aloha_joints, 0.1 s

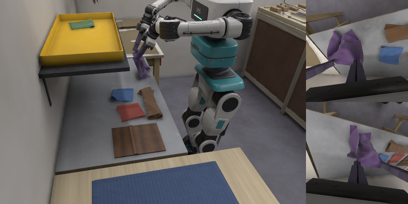R joints 89 86 -102 130 -109 48 46, 433 -289 165, 46 27 -85, -11 96 24, 2. L joints 89 -3 -101 97 57 -70 -75, 435 -162 165, 44 -28 -85, 14 96 -25, 2. Torso joints 402. Base. Camera 657 1172 756, -19 -80 -56, -97 22 1
[1.562, -0.056, -1.755, 1.701, 0.998, -1.217, -1.317, 0.02, 1.547, 1.507, -1.787, 2.262, -1.901, 0.845, 0.798, 0.01, 0.402, 0.000, 0.000, 0.000]

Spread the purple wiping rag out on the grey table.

[1.538, -0.044, -1.794, 1.680, 0.934, -1.182, -1.318, 0.00, 1.502, 1.454, -1.809, 2.223, -2.002, 0.773, 0.859, 0.00, 0.402, 0.000, 0.000, 0.000]
